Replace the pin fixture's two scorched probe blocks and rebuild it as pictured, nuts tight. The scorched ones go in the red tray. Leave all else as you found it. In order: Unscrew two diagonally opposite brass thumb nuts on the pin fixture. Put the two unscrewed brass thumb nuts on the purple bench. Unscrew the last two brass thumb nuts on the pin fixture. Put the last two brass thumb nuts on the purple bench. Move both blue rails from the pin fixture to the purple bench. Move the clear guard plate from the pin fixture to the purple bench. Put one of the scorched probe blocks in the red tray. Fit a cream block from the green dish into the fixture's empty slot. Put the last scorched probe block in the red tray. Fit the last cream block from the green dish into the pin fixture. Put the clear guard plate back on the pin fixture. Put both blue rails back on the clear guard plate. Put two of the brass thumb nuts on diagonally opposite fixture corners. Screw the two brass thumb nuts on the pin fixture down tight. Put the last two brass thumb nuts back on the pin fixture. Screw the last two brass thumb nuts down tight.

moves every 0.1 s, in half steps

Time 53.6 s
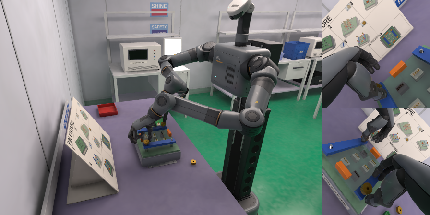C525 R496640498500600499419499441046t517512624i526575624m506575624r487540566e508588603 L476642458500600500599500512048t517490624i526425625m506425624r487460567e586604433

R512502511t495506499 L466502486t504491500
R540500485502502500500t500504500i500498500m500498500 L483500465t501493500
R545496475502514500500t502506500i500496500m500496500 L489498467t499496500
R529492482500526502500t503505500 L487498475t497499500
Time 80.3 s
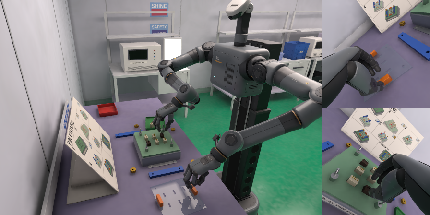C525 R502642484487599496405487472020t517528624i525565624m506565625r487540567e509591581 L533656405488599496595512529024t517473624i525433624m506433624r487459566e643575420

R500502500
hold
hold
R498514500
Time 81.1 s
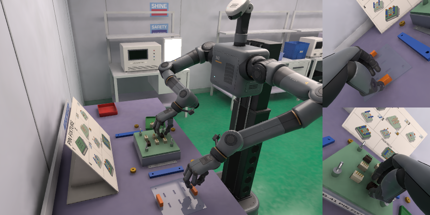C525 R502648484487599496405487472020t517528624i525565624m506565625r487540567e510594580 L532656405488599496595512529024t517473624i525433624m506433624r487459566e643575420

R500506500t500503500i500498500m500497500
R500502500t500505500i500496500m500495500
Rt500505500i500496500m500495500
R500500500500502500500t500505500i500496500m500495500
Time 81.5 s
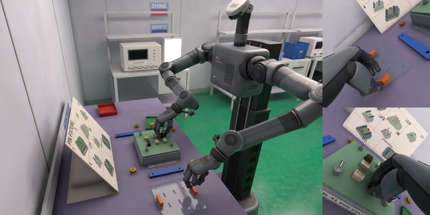C525 R502649483486599496405486472014t517531624i525562625m506562625r487540567e510594581 L533656405488599496595512529024t517473624i525433624m506433624r487459566e643575420

Rt500500499i500495500m500500499
Rt501506498i500498499m500497498r500500499
Rt501512496i500496498m500494497r500500497
Rt502518495i500495498m500492497
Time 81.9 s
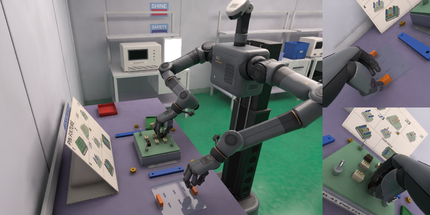C525 R502649483486599496405486472012t517532623i525561624m506561624r487540566e510594580 L533656405488599496595512529024t517473624i525433624m506433624r487459566e643575420

R500490500r500500497
R500480500i500494498m500492497r500500497e494484501
R500470502r500500497
R500462502t502514495r500500497
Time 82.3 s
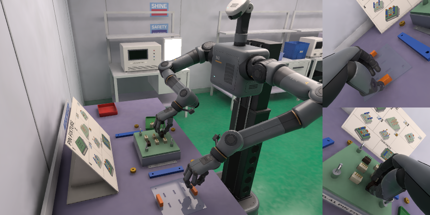C525 R502646484486599496405486472011t517534623i525561624m506561625r487540562e509592580 L533656405488599496595512529024t517473624i525433624m506433624r487459566e643575420

R497450503
R492444508i499493498r500500497
R478460526500498498500
R464482541500496498500e490480553
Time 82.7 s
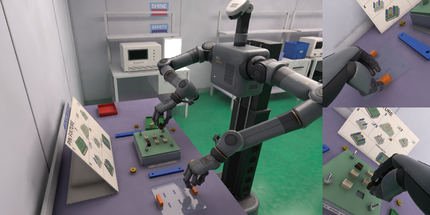C525 R499635486487599496405486472011t517533623i525561624m506560625r487540559e508588584 L533656405488599497595512529024t517473624i525433624m506433624r487459566e643575420

R458496550500496500500r500501499e492482560
R455500551500496500500e496486561
R455500551500496500500e500488562
R456500549500496500500r500501499e503484560
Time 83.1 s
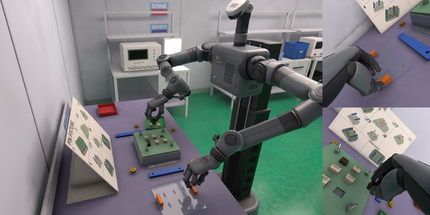C525 R490635497487599496406486469011t517533623i525561624m506560625r487541558e507585598 L532656405488599496595512529024t517473624i525433624m506433624r487459566e643575420

R456500549500496500500
R455500551500496498500
R455500551500496498500r500501499
R456500549500496500500
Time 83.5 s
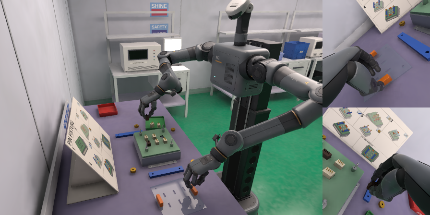C525 R480635508487599496407487465011t517533623i525561624m506560625r487542557e509581610 L533656405488599496595512529024t517473624i525433624m506433624r487459566e643575420

R456500549500496500500
R456498549500496500500e512474546
R455500551500496500500
R453500551500496500500
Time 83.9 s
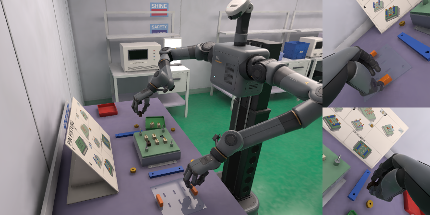C525 R470635520487599495408486462011t517533623i525561624m506560625r486543556e512577621 L533656405488599496595512529024t517473624i525433624m506433624r487459566e643575420

R453498551500496500500
R456500549500496500500
R456502549500496500500
R456502549
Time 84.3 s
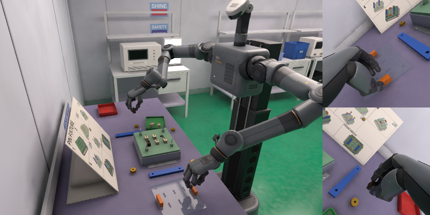C525 R460635531487599495410486459011t517533623i525561624m506560625r486543556e515573629 L533656405488599496595512529024t517473624i525433624m506433624r487459566e643575420

R456504549500496500500
R456506549e515482524
R455508551500496500500e512482519
R456510549e512490517
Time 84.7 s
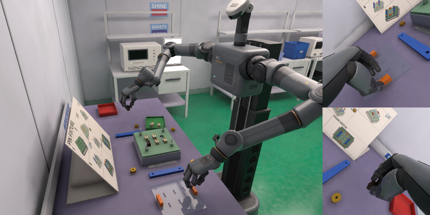C525 R450636542487599495411486456011t517533623i525561624m506560625r486543556e518570634 L533656405488599496595512529024t517473624i525433624m506433624r487459566e643575420

R458514550500496500500e511494515
R456514549500496500500e508492510
R456514547500496500500
R456514549
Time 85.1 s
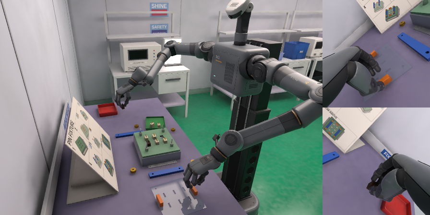C525 R440639553488599495412487454011t517533623i525561624m506560625r486543556e520569636 L533656405488599496595512529024t517473624i525433624m506433624r487459566e643575420

R458516550500498500500
R456512549500496502500t500514496
R456512547500496502500
R458514550500496500500
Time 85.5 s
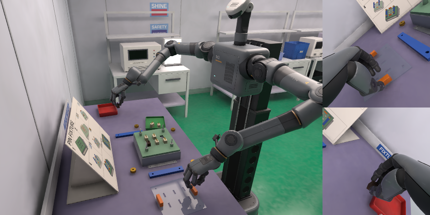C525 R430643564487599494414486451011t516533623i525561624m506560625r486543556e520568636 L533656405488599496595512529024t517473624i525433624m506433624r487459566e643575420

R458514548500496500500
R456514549500496500500
R456514549500496500500
R456512547500496500500
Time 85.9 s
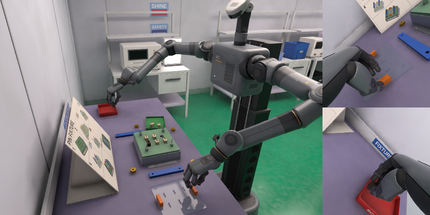C525 R421646575488599494415486449011t516533623i525561624m506560625r486543556e518567633 L533656405488599496595512529024t517473624i525433624m506433624r487459566e643575420

R456514549
R456514549502496500500
R456512547
R459512544502496500500
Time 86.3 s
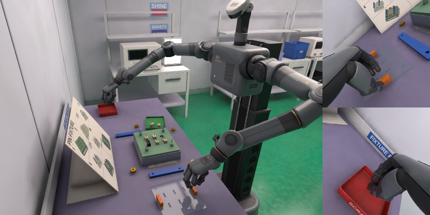C525 R411649585488599494417487447011t516533623i525561624m506560625r486543556e514570628 L533656405488599496595512529024t517473624i525433624m506433624r487459566e643575420

R465510537500496500500t502515495
R478508526500496500500
R489504514
hold
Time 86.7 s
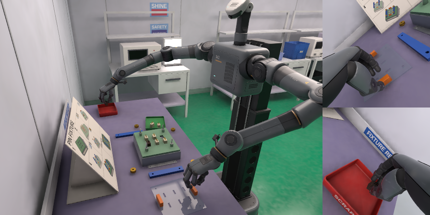C525 R406651591488599493418487445011t516533623i525561624m506560625r486543556e513576623 L532656405488599496595512529024t517473624i525433624m506433624r487459566e643575420

R500500502
hold
hold
R500518498
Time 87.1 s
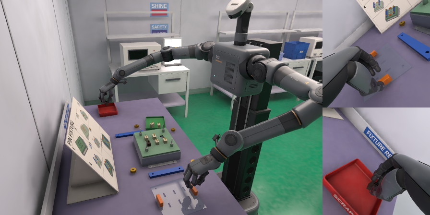C525 R406651592488599494418487445011t516533623i525561624m506560625r486543556e512576623 L533656405488599496595512529024t517473624i525433624m506433624r487459566e643575420

R500534498
R500538500
R498532500t501511497i500495499m500494498
R500522500t500504499i500498499m500498499
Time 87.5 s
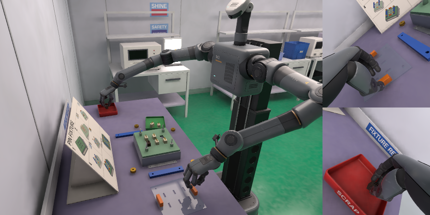C525 R406659592488599494418487445011t516533623i525561624m506561625r486543556e512581619 L532656405488599496595512529024t517473624i525433624m506433624r487459566e643575420

R500508500t500499500i500501500m500501500
Rt500499500m500501500
Rt500498500i500502500m500502500
Rt500498500i500503500m500502500
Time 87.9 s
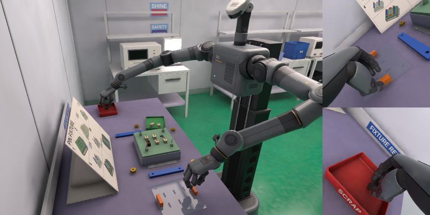C525 R406660592488599494418487445015t516531624i525563624m506562625r486543556e512582618 L533656405488599496595512529024t517473624i525433624m506433624r487459566e643575420

R500500500t500495500i500505500m500505500r500499502
Rr500499505
Rr500498507
Rt501499500r500498506
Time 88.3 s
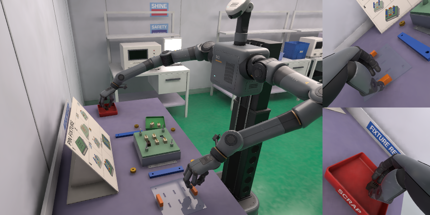C525 R406660592488599494418487445024t516526624i525567624m506567625r487541561e512582618 L533656405488599496595512529024t517473624i525433624m506433624r487459566e643575420

Rr500499505
hold
Rr500500502
R500496500
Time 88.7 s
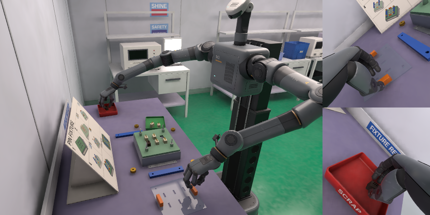C525 R406660592488599494418487445025t517526624i525567624m506567625r487540566e512582618 L533656405488599496595512529024t517473624i525433624m506433624r487459566e643575420

R500480500r500500501
R502462500t500502500i500498500m500499500e503464523
R509456496500504500500t500505499m500497499
R521462488500508500500t500501500i500499500m500499500
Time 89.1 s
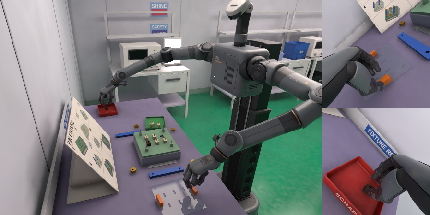C525 R406654591488599494417487446022t517528624i525566624m506566625r487540566e512576623 L532656405488599496595512529024t517473624i525433624m506433624r487459566e643575420

R529478482500512500500
R534496479500516500500 L500500500
R539502474500516500500e515474526 Le500500500
R542504469498514500500e525504534
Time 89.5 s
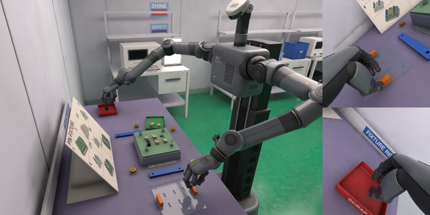C525 R413651586487599496412487454022t517528624i525566624m506566625r487540566e515566629 L532656405488599496595512529024t517473624i525433624m506433624r487459566e643575420

R542504469498516500500e523524534
R544502469498518500500e525526532
R547500466498520502500e519520525
R550500462500520502500e518518521
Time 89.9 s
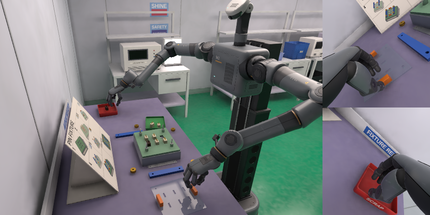C525 R423651579487599497407487466022t517528624i525566624m506566625r487540566e520571636 L532656405488599496595512529024t517473624i525433624m506433624r487459566e643575420

R550498460500520500500e511512513
R550500462500520500500
R550500462500520500500
R552502463498520500500
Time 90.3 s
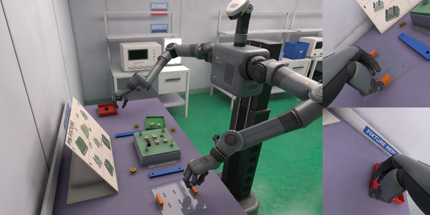C525 R434651570486599499403486481022t517528624i525566624m506566625r487540566e522573638 L532656405488599496595512529024t517473624i525433624m506433624r487459566e643575420

R552500463500518500500
R550500462500518500500
R550500460500520500500
R552502463500520500500
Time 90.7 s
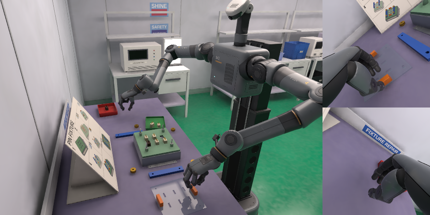C525 R446651562485599500401486496022t517528624i525566624m506566625r487540566e522577637 L532656405488599496595512529024t517473624i525433624m506433624r487459566e643575420

R552502463500520498500
R550500462500520498500e485516476
R550500462500520500500e484516472
R550500462502518500500
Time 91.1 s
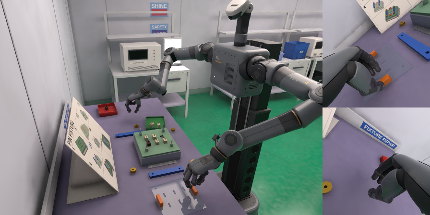C525 R457651554486599502402486512022t517528624i525566624m506566625r487540566e519581632 L532656405488599496595512529024t517473624i525433624m506433624r487459566e643575420

R552500463502518500500
R552500461500520500500
R550500462500520500500
R550502462500520500500e480518452
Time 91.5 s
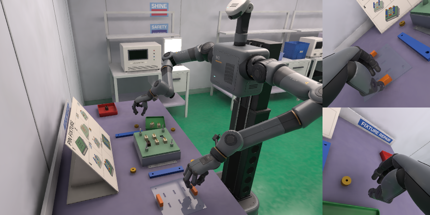C525 R468651545486599504405486526022t517528624i525566624m506566625r487540566e516587624 L532656405488599496595512529024t517473624i525433624m506433624r487459566e643575420

R550500462500520500500e481514450
R550498462502520500500e487524450
R547500466502520498500e491530449
R542502469500520500500e495530452
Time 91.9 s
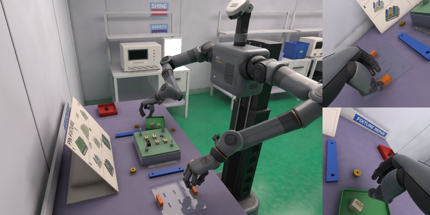C525 R479651537487599506410486541022t517528624i525566624m506566625r487540566e513592613 L532656405488599496595512529024t517473624i525433624m506433624r487459566e643575420

R537502472500520500500e498528454
R532506477500516500500
R527512480500510500500
R517510488
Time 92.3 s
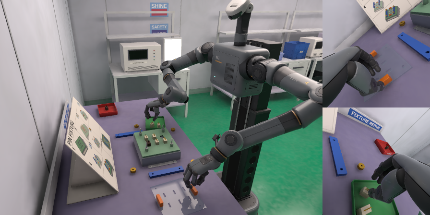C525 R487652532488599507416486552022t517528624i525566624m506566625r487540566e513598605 L532656405488599496595512529024t517473624i525433624m506433624r487459566e643575420

R507504495
hold
hold
R506498499500488500500
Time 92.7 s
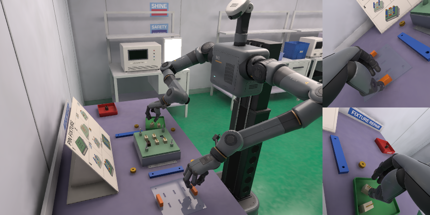C525 R487653531488599507416486552022t517528624i525566624m506566625r487540566e513599604 L532656405488599496595512529024t517473624i525433624m506433624r487459566e643575420

R511496498500476500500
R517494498500466498500
R521494497500456498500e496470536
R526494496500448500500e497464540
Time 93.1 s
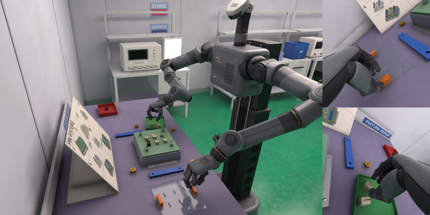C525 R491652530487599505405486529022t517528624i525566624m506566625r487540566e513594610 L532656405488599496595512529024t517473624i525433624m506433624r487459566e643575420

R530496497498444500500e503466548
R527502498498450498500e508472547
R519508498500458498500e506476534
R511510498500468500500
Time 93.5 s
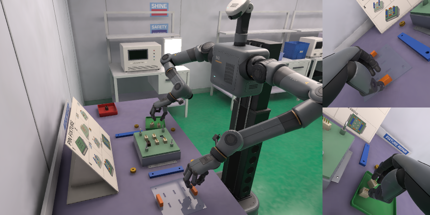C525 R496652529486599500401486491022t517528624i525566624m506566625r487540566e514588619 L532656405488599496595512529024t517473624i525433624m506433624r487459566e643575420

R504508499498478500500
R502506500
hold
R500500500500500500500
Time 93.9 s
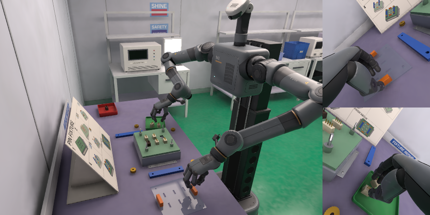C525 R497653529486599498403486482022t517528624i525566624m506566625r487540566e514587622 L532656405488599496595512529024t517473624i525433624m506433624r487459566e643575420

hold
R500498500500502500500
R498492500500512500500
R496486501500522500500
R489482502500534500500
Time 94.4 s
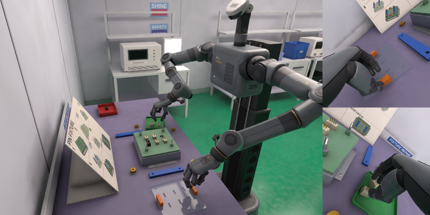C525 R496652529486599499401486490022t517528624i525566624m506566625r487540566e514588620 L532656405488599496595512529024t517473624i525433624m506433624r487459566e643575420

R481484502500546500500e490520461
R470496503502554500500e490524453
R464508506502556500500e495530452
R468514505502550502500e500532457
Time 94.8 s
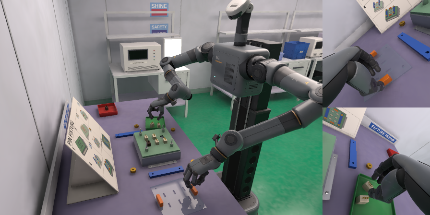C525 R491651530487599504405487528022t517528624i525566624m506566625r487540566e512593611 L532656405488599496595512529024t517473624i525433624m506433624r487459566e643575420

R478512505502542502500e502526464
R485510503500532500500e502518472
R489508502500522500500
R494504501
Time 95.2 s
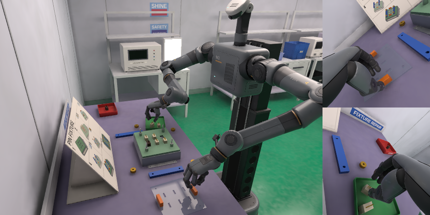C525 R487653531489599507415487551022t517528624i525566624m506566625r487540566e513598604 L532656405488599496595512529024t517473624i525433624m506433624r487459566e643575420

hold
hold
hold
R506494501500490500500
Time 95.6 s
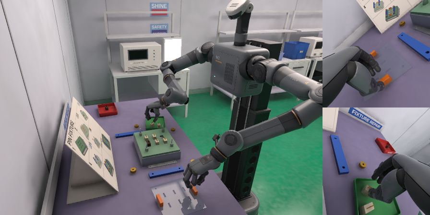C525 R487653531489599507415486551022t517528624i525566624m506566625r487540566e513598604 L532656405488599496595512529024t517473624i525433624m506433624r487459566e643575420

R513490499500476500500
R519486498500464500500
R523486499500454500500
R531488497498446500500e499464547
